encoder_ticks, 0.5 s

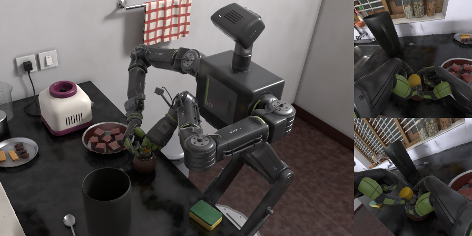R joints 35 74 -67 129 -81 5 -146, 356 -100 928, -14 91 -40, 99 15 1, 22, tips 16 22 124, 15 74 125, 6 44 73, -10 40 65, -21 39 58. L joints 88 2 -95 125 46 -108 154, 353 -91 961, 20 -40 -90, -89 -45 0, 19, tips 15 -24 124, 16 -72 125, 7 -45 63, -10 -43 56, -22 -42 51. Torso joints 400. Camera 943 839 1870, -50 -64 -58, -81 58 6
2449,2889,1284,3513,1128,2109,390,22,16,22,124,15,74,125,6,44,73,-10,40,65,-21,39,58,3049,2068,970,3469,2568,819,3795,19,15,-24,124,16,-72,125,7,-45,63,-10,-43,56,-22,-42,51,400

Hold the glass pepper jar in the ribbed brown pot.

2447,2888,1285,3512,1130,2111,387,6,17,40,120,18,54,121,6,44,67,-10,40,59,-21,39,54,3049,2071,968,3469,2566,825,3789,4,16,-44,118,18,-52,120,7,-45,63,-10,-43,56,-21,-41,52,399
